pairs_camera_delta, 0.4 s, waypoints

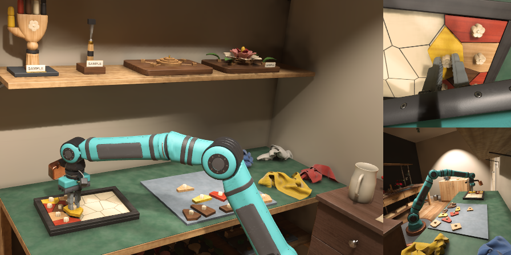R -444 296 1679, -10 95 30, -65 17 -74, 17. Camera 896, 10 -95 -30

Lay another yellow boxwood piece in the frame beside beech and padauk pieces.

position x=-1 y=+10 z=+3 grip=-17
